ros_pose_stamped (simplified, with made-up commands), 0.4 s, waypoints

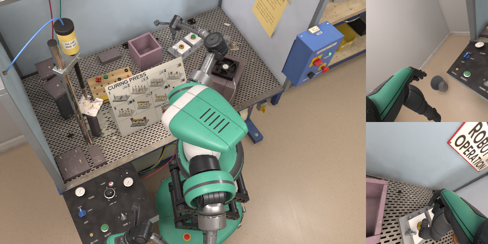R 11 -846 150, -1 -2 -100, -21 -98 3, 22, tips 16 21 106, 17 72 108, 6 44 74, -10 40 66, -22 39 60. L 410 314 254, 0 0 -100, -100 0 0, 96, tips 15 12 123, 21 -106 124, 4 -106 125, -13 -107 122, -28 -104 102. Base. Camera 279 691 1758, -12 -50 -86, -98 17 4
right_pose: {position: {x: 0.0109, y: -0.8462, z: 0.1498}, orientation: {x: 0.994, y: -0.104, z: -0.006, w: 0.012}}
right_gripper: {position: 0.0215}
right_thumb: {thumb_x: 0.0164, thumb_y: 0.0214, thumb_z: 0.1064}
right_index: {index_x: 0.0165, index_y: 0.0723, index_z: 0.1081}
right_middle: {middle_x: 0.0063, middle_y: 0.0436, middle_z: 0.0740}
right_ring: {ring_x: -0.0097, ring_y: 0.0404, ring_z: 0.0657}
right_little: {little_x: -0.0216, little_y: 0.0393, little_z: 0.0595}
left_pose: {position: {x: 0.4097, y: 0.3142, z: 0.2544}, orientation: {x: -0.707, y: 0.707, z: 0.000, w: 0.000}}
left_gripper: {position: 0.0960}
left_thumb: {thumb_x: 0.0150, thumb_y: 0.0120, thumb_z: 0.1231}
left_index: {index_x: 0.0211, index_y: -0.1057, index_z: 0.1242}
left_middle: {middle_x: 0.0040, middle_y: -0.1062, middle_z: 0.1253}
left_ring: {ring_x: -0.0126, ring_y: -0.1069, ring_z: 0.1215}
left_little: {little_x: -0.0282, little_y: -0.1044, little_z: 0.1022}
base: {forward: 0.0000, left: 0.0000, turn_left: 0.000}

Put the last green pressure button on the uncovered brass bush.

right_pose: {position: {x: 0.1555, y: -0.7932, z: 0.1604}, orientation: {x: 0.997, y: 0.081, z: -0.002, w: 0.012}}
right_gripper: {position: 0.0219}
right_index: {index_x: 0.0164, index_y: 0.0724, index_z: 0.1080}
right_middle: {middle_x: 0.0063, middle_y: 0.0436, middle_z: 0.0741}
right_ring: {ring_x: -0.0097, ring_y: 0.0405, ring_z: 0.0657}
right_little: {little_x: -0.0214, little_y: 0.0394, little_z: 0.0595}
left_pose: {position: {x: 0.4098, y: 0.3142, z: 0.2544}, orientation: {x: -0.707, y: 0.707, z: 0.000, w: 0.000}}
